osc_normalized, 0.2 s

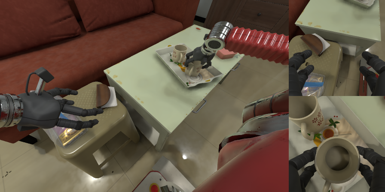R 454 -638 524, 31 -40 -86, -79 -61 0, 72, tips 19 -43 146, 18 45 147, -18 44 147, -18 -43 147. L 520 -42 627, 14 -63 -76, -98 -21 0, 104, tips 18 60 147, 18 -60 147, -18 -59 147, -18 60 147. Camera 253 -51 927, 45 -42 -79, -68 -73 0

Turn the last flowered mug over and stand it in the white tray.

[-0.003, -0.001, 0.011, 0.000, 0.000, 0.000, -0.18, 0.003, -0.106, 0.011, 0.000, 0.172, 0.028, 0.000, 0.179, 0.025, 0.000, -0.170, 0.028, 0.000, 0.000, 0.000, 0.000, 0.000, 0.000, -0.66, 0.000, 0.000, 0.000, 0.000, 0.000, 0.000, 0.000, 0.000, 0.000, 0.000, 0.000, 0.000]
